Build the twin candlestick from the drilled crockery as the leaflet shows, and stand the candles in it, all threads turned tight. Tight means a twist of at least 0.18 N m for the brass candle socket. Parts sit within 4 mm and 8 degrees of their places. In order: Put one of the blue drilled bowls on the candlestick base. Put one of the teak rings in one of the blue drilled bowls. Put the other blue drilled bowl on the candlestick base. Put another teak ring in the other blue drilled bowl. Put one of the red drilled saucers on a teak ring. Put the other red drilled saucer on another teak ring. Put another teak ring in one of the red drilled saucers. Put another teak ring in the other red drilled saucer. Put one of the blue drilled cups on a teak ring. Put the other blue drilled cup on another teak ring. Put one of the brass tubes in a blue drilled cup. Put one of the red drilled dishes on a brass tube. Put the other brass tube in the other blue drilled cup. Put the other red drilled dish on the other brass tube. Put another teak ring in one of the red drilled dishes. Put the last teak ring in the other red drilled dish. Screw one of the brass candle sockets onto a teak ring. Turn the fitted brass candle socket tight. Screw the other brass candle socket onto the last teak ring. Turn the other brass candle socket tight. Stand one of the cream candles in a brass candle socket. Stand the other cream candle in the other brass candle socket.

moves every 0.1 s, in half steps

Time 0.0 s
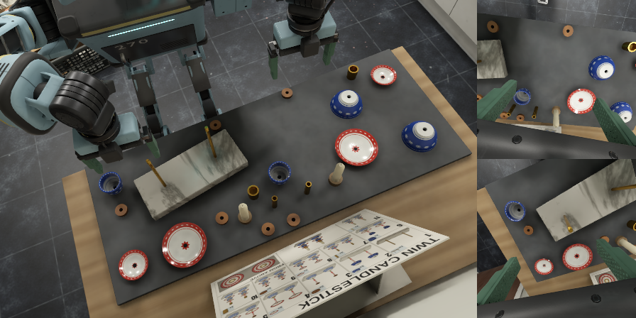C564 R431670336500600501596500526110e360627363 L523667388500600501596500526110e546614461

hold
B502497502
B508491509
B515483517
B522476523
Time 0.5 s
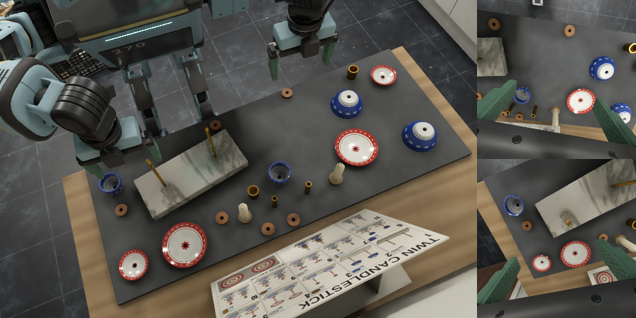C564 R433670331500600500596500530110e361627357 L522667386500600501596500530110e544614460

B525471526
B525472526
B522475523
B516482517
B508491509
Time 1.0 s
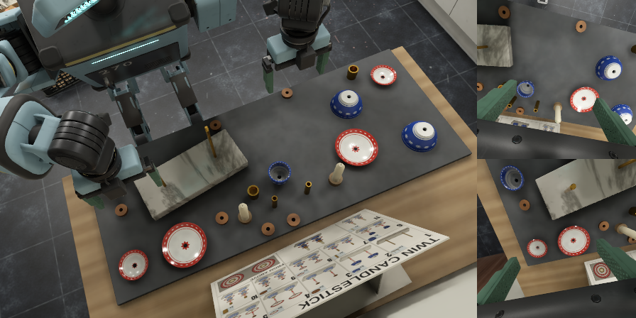C564 R434670318500600501593500537110e361627338 L519667380500600501593500537110e535614456

hold
hold
hold
hold
hold
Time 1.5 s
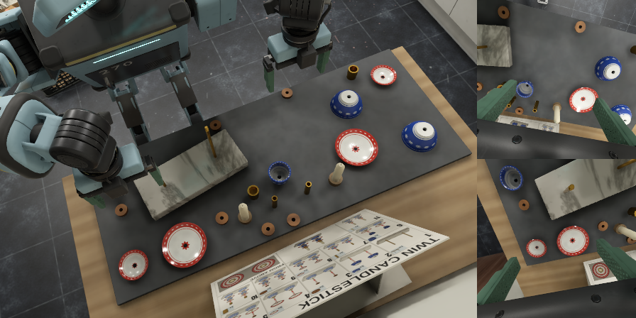C564 R435670318500600501593500537110e361627337 L520667381500600501593500537110e535614456

hold
hold
hold
L502500499
L507502497496496500500
L514504496491494500500
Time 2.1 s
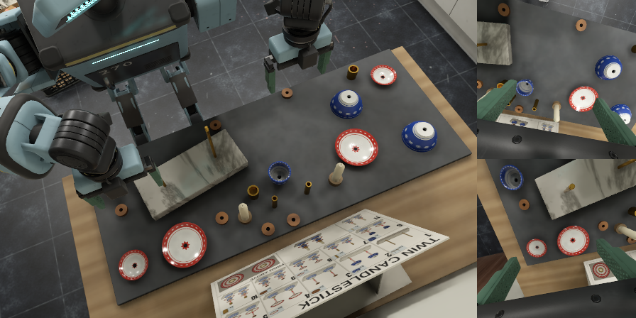C564 R435670318500600501593500537110e361627337 L520667380500600500592500538110e535614456

L520504496488492498500
L528504494486488497500e504506524
L533506490481486497500e505508531
L536508489476484500500e510516537
L543510488471482499500e513524540
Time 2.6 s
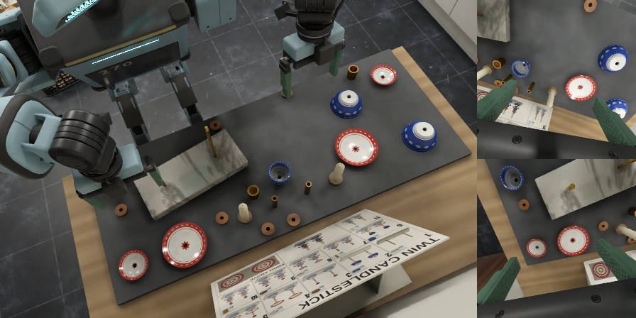C564 R435670318500600501593500537110e361627337 L529669378502598481587507549110e537617463

L546508486470480500500e515528544
L547508484468482501500e515532544
L546510480464482503500e515540546
L543510479460482504500e515546546
L539508474457482506500e515552546
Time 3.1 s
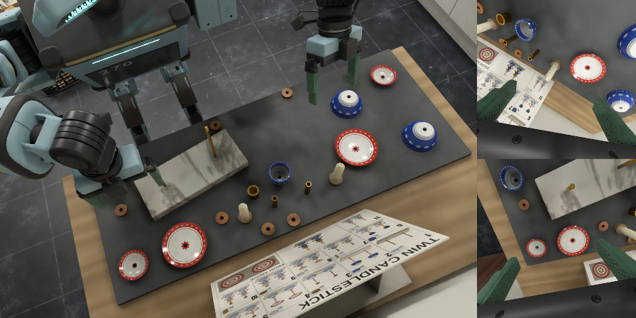C564 R435670318500600501593500537110e361627337 L541671373506587451577527558110e541627475

L530506469455484507500e516556541
L518504466454490509500e518566536
L507500460450496511500e518572531
L492498457451502508500e516568521
L477498458454510498500e514560511
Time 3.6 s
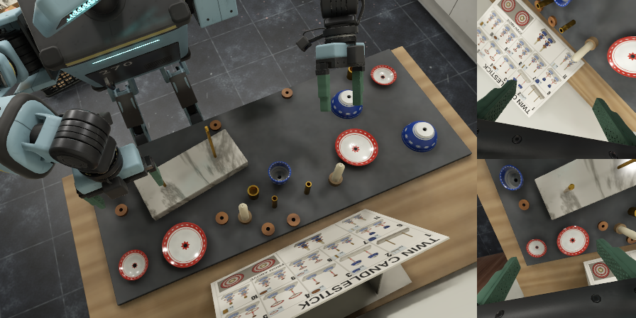C564 R435670318500600501593500537110e361627337 L543672363503558419571556543110e545644484

L463496459455520487500e510548509
L453492466457530471500e506534504
L448484475456536454500e503524503
L452470484454538439500
L457450491450538426500
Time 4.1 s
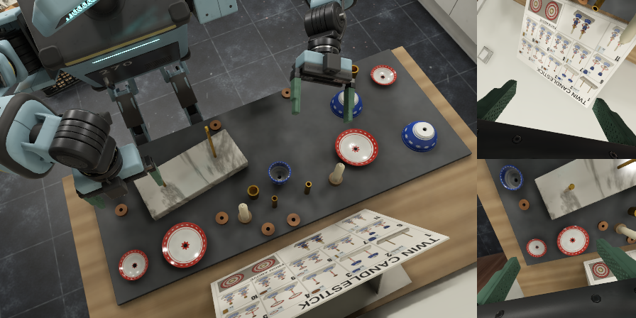C564 R435670318500600501593500537110e361627337 L531667355490522403595531497110e547653485

L462434499446536417500
L462422508440534406500
L459424516435530402500
L452434525435528400500
L444450533435528400500
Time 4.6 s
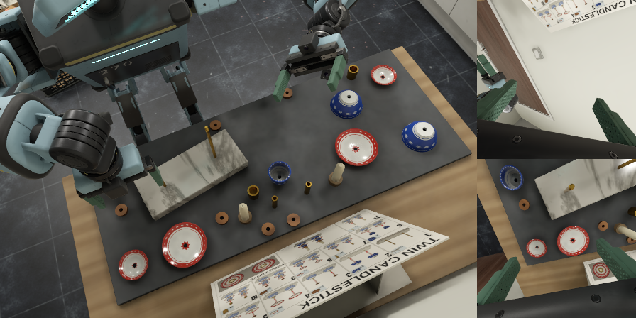C564 R435670318500600501593500537110e361627337 L520648359463487408575438479110e547658487

L440468537435526402500
L438486542436528403500e505520496
L439504546439528409500e505520491
L441522550439530411500e506516493
L447536549442530412500e504510494
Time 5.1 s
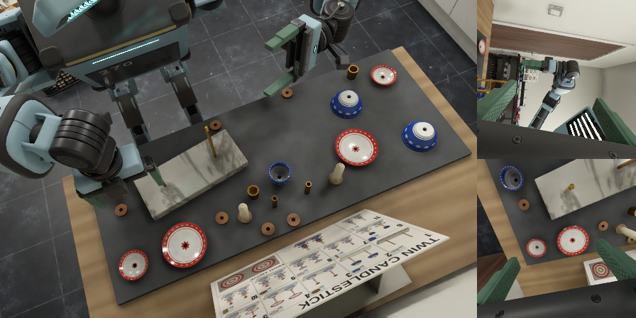C564 R435670318500600500593500537110e361627337 L503648372428488432497402520110e548662486

L457548547446532417500e506510493
L467556545449534424500e506512489
L477564543453534427500e506510489
L487566541457534431500
L496566537461536436500
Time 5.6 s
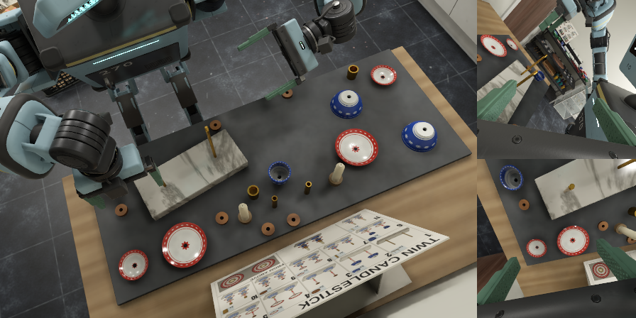C564 R435670318500600501593500537110e361627337 L497664383413520456453441566110e548664484

L504566533466536441500
L512564532470536446500
L519558529477534451500
L524550525481530456500
L525544522482528460500e503500492
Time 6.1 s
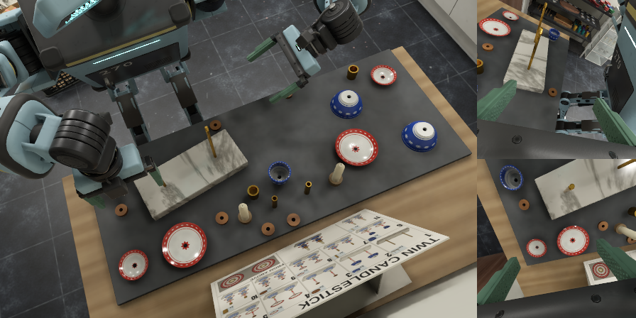C564 R435670318500600501593500537110e361627337 L501680391419552474460483590110e549665481

L524540520487526464500e501498493
L525534517489524470500e503502492
L523528514491520475500e503504492
L518520512496516480500e504502494
L515514509498512486500e502500495
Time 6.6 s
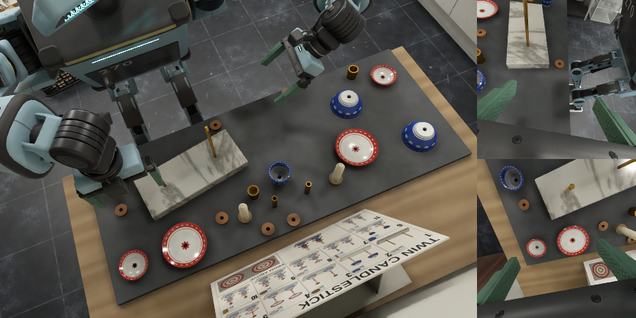C564 R435670318500600500593500537110e361627337 L507687395429569484476498597110e550665479

L511510506498508490500e503500497
Le502500499
L501502502499502498500
hold
hold
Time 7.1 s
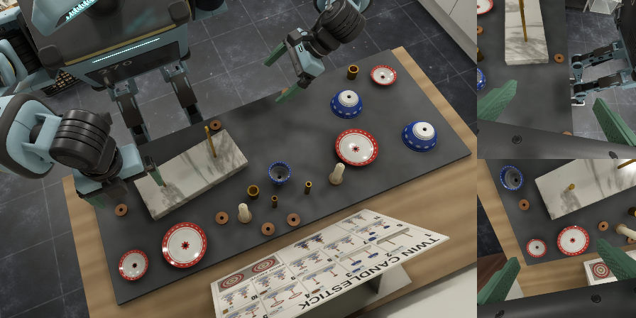C564 R435670318500600501593500537110e361627337 L508688396431571485479500598110e550665479

L504500500
L521502504
L542506512
L569522518
L589538520500500500496
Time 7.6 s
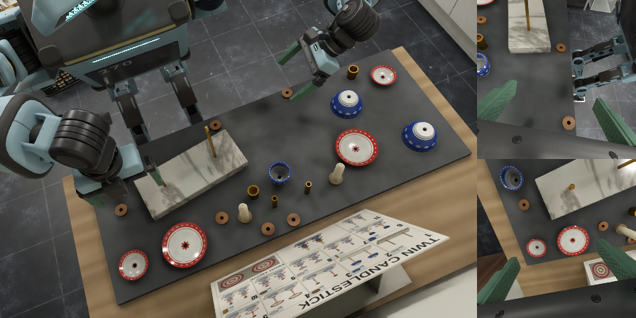C564 R435670318500600501593500537110e361627337 L519691398431571485479500598110e549664482

L601548517
L607548515
L609546509
L607544506502500499500
L598542501
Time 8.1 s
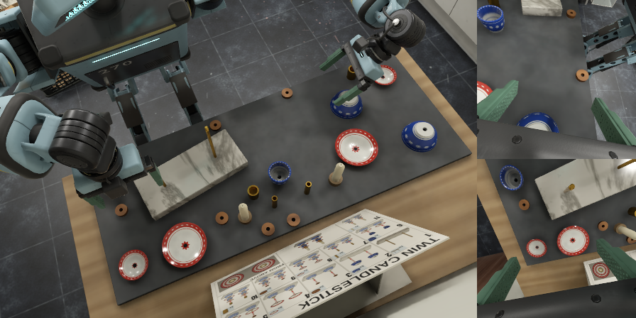C564 R435670318500600500593500537110e361627337 L548703401431570485479500598106e550667479

L584542498
L557540497
L531534497
L513520499
L504506498
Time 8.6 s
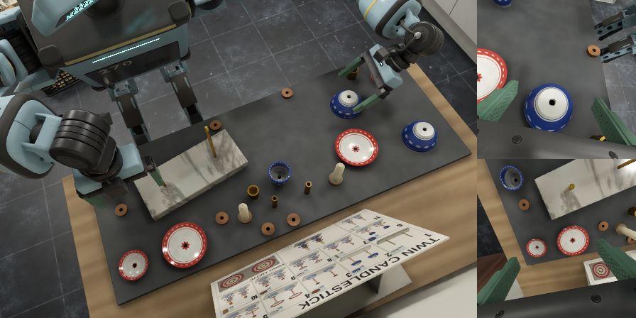C564 R435670318500600501593500537110e361627337 L559711401431571485479500598106e551673471

hold
L499500498
L500502500
L501512497
L503522497
L503534497
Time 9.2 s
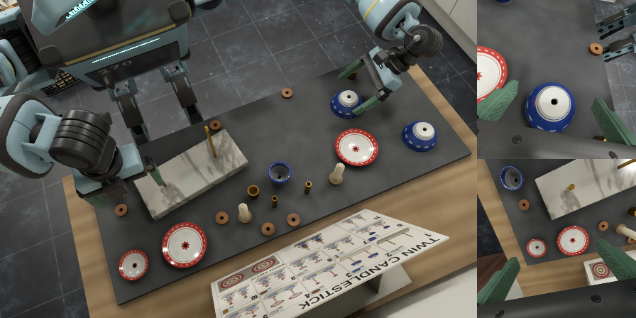C564 R435670318500600501593500537110e361627337 L559714400431571485479500598106e551674471

L502540499
L500536500
L500530500
L500520500
L500510500
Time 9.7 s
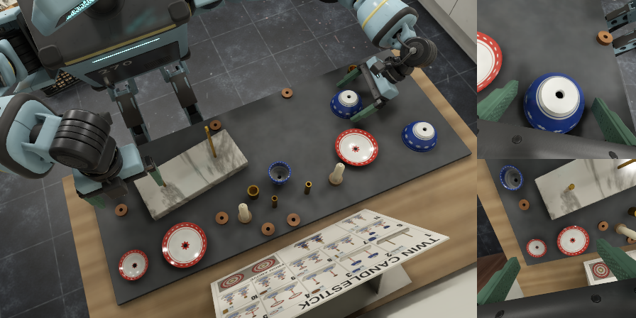C564 R435670318500600501593500537110e361627337 L559722400431571485479500598106e551676470

L499504498
hold
hold
L500500500500500500460
L501500502500500500460
